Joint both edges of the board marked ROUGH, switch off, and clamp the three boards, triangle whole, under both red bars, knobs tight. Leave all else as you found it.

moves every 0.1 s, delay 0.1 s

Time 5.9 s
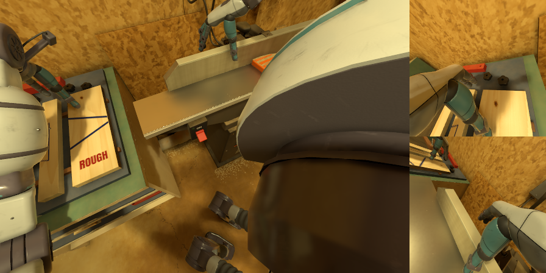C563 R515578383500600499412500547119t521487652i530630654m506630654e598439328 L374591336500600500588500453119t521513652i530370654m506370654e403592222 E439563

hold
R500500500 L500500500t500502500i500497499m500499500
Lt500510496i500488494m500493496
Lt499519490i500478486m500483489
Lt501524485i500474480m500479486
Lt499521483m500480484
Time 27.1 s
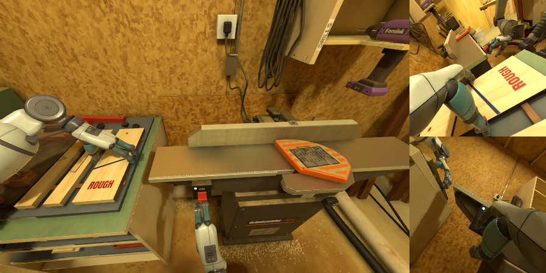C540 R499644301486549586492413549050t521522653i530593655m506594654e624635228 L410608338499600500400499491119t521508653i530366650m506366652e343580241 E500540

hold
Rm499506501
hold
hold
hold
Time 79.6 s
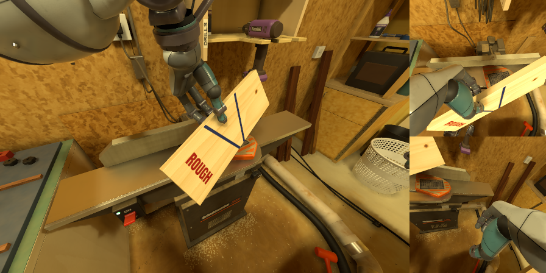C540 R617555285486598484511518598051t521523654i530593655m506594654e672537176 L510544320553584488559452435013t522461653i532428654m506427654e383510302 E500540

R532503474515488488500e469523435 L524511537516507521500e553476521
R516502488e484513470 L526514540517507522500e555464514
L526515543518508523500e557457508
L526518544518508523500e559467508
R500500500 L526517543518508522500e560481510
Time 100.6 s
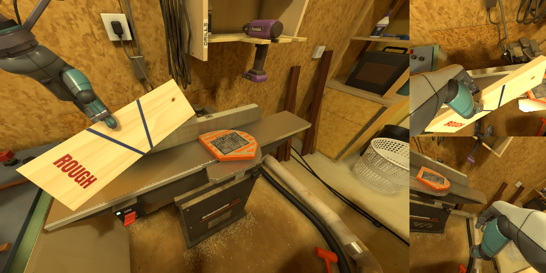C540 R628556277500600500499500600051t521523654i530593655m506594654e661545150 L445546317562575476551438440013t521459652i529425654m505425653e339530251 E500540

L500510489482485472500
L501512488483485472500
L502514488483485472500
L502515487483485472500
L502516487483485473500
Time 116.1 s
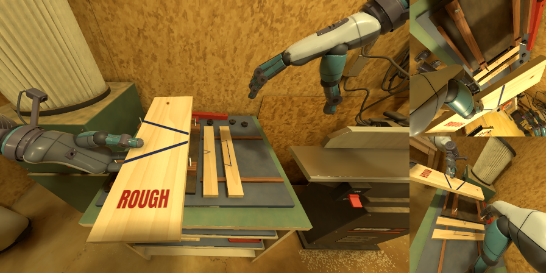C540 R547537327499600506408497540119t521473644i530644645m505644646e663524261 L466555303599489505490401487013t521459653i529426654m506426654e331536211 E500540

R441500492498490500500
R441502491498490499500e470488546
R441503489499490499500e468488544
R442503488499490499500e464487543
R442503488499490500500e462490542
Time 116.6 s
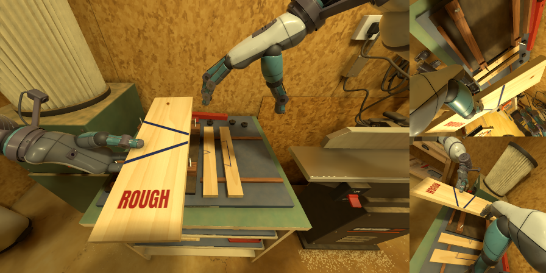C540 R521538323500600503403500525119t521473644i530644645m505644646e650519280 L466555303599489505490401487013t521459653i529426654m506426654e331537211 E500540

R442503489499490500500e457490542
R442503489499490500500e456491540
R442504489498490500500e452493539
R444503489498490500500e452492535
R448503490499491500500
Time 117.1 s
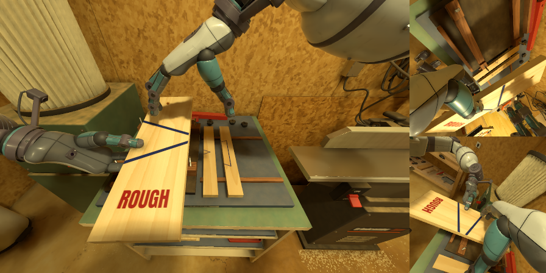C540 R492540316502600500400502508119t521473644i530644645m505644646e628513301 L466554303599489505490401487013t521459653i529426654m506426654e331536211 E500540

R460501492500493500500
R475502494500496500500
R489500497
hold
hold
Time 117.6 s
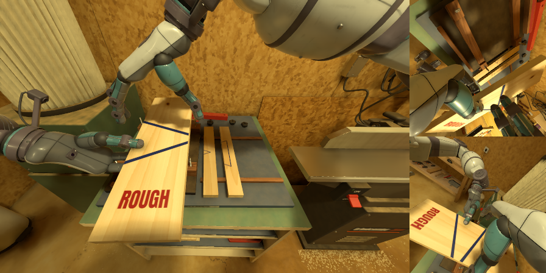C540 R477541314503600500400503499119t521473644i530644645m505644646e612512311 L465555303599489505490401487013t521459653i529426654m506426654e331537211 E500540

L500499500
hold
R501502499501499500500
R503509498506499501500
R505516496509499501500
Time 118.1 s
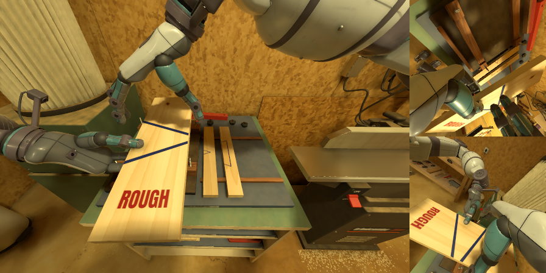C540 R477541313502600501400502499119t521473644i530644645m505644646e612512311 L465555303599489505490401487013t521459653i529426654m506426654e331537211 E500540

R505519497e510503495
R503520499
R500520500
R500519500500499500500
R500511500
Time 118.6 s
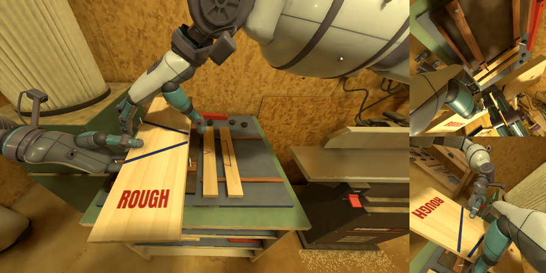C540 R479552313502600508400502498119t521473644i530644645m505644646e616516310 L465555303599489505490401487013t521459653i529426654m506426654e331536211 E500540

hold
hold
hold
hold
Rt500503503i500496503m500496503
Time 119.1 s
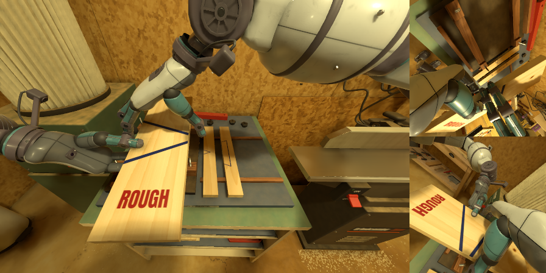C540 R479553313501600509400502497119t521473644i530644645m505644646e616517310 L465555303599489505490401487013t521459653i529426654m506426654e331537211 E500540

Rt500504503i500495504m500495504
Rt500504503i500495504m500495504
Rt500503501i500494503m500494503
Ri500493504m500494503
Ri500498501m500494503
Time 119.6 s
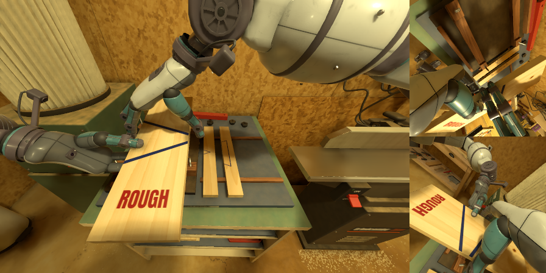C540 R479553313501600509400502497119t521477647i530638649m505637651e616517310 L465555303599489505490401487013t521459653i529426654m506426654e331537211 E500540

Rt500503502m500495503
Rt500503502m500495502
Rt500505503m501500500
Rt500505503m500501499
Rt500505503
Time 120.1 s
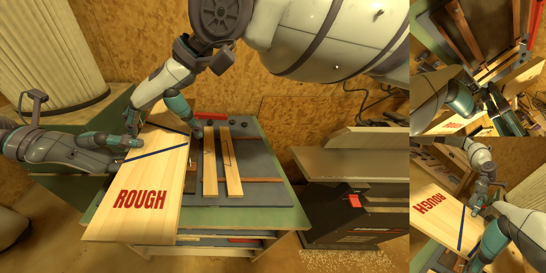C540 R479553313501600509400501498119t521481649i530637650m506633653e616517310 L466555303599489505490401487013t522459653i529425654m506426653e331537211 E500540

Rt500505502
Rt500506502
hold
Rt500503501
Rt500504501i500494502m500497500
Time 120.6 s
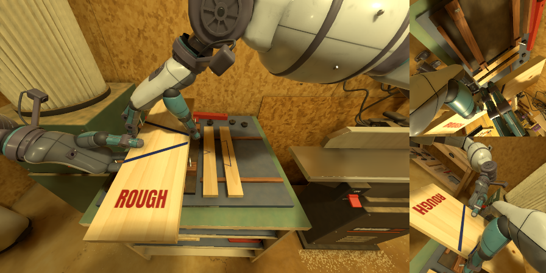C540 R479553313501600508400502498119t521489653i530636650m505634652e616517310 L465555303599490505490401487013t522459653i529425654m506426653e331537211 E500540

Rt501518504i500485505m500491502
Rt501532504i499477506m500487502
Rt501535504i499476506m500486502
hold
Lt502469487i500524490m501508497
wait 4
R501501500
hold
hold
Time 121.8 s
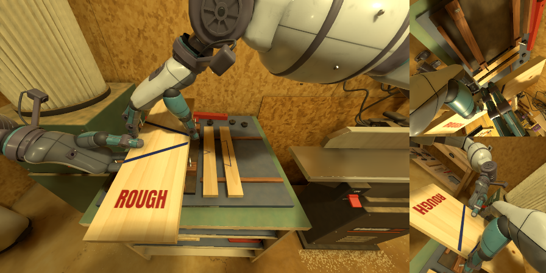C540 R479553313501600509400501497119t522491653i530635651m505633653e616517310 L466555303599490505490401488013t522459653i529425654m506426653e331537212 E500540

hold
Lt501478492i500517494m500506498
Lt500494498i500505498m500502499
Lt500501500i500499500m500499500
Rt499533503m501486501 L500500500
Lt500501500
Lt500501500i500501500m500500499
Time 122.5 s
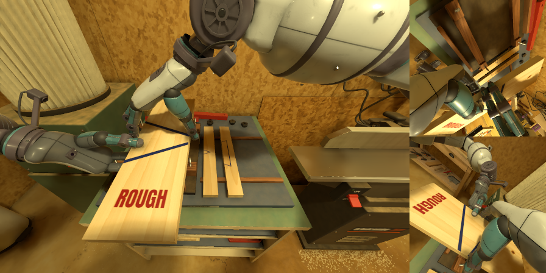C540 R479553313501600508400501498119t521491653i530634651m505633653e616517310 L465555303599489505490401487017t522460653i529422655m506423654e331537211 E500540

Lt500503500i500498500m500497500
Lt500507500i500494499m500492500
Lt500510500i500489499m500488500
Lt500512500i501486499m500486500
Li501491500m500493500
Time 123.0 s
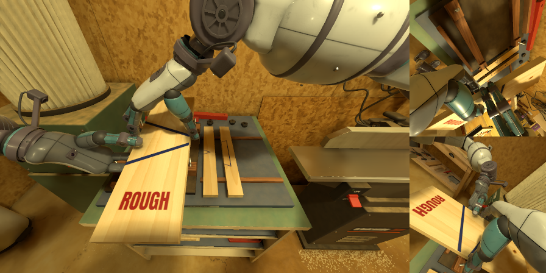C540 R479553313501600509400501498119t521491653i530634651m505632653e616517310 L465555303599489505490401487030t522467653i529417654m506416654e331537211 E500540

Li501497501
hold
Li500502500
L499500499m500501501
L494500498
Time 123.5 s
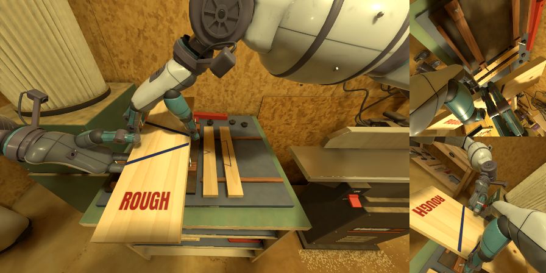C540 R479553313501600509400502497119t521491653i530634651m505632653e616517310 L465555303599489505490401487046t521475653i530409655m506409654e331537211 E500540

L487501496
L477502493
R499499501 L467504489
R498502505t501534504i499478505 L461507484499499500500
R497507512 L457511480499497501500
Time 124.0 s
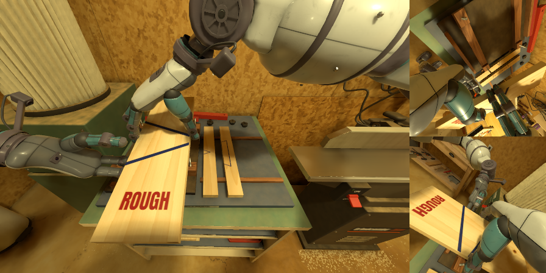C540 R479553313501600509400502497119t521491653i530634651m506632653e616517310 L457556300599489505490401487045t521475653i530410654m506409655e331534201 E500540

R494514522499501500500 L454516475498494501500
R492519531e492512507 L451520471497491502500
R490523537498500500500e489516509 L450522468496490502500
R490524539e489517509 L450522467497490502500
R490525539498500501500e487518509 L451522467497490502500
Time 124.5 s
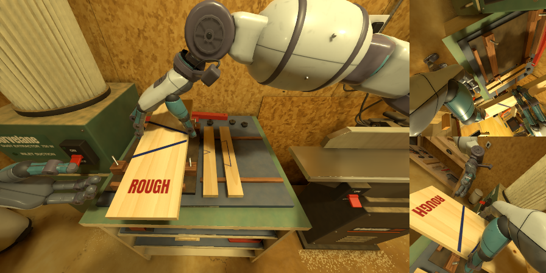C540 R476561325501600507400501498119t521490653i530633651m506632653e612523313 L434564288598491518493401490045t521475653i530410654m506410655e338526168 E500540

R490524539 L451523468497489502500
R490523540 L450523468496489502500
R490524539499500500500 L450522467496490502500
R490525540e481516509 L450522467497490502500e531491458
R489525539499501500500e481515509 L451522468497490502500e528494465
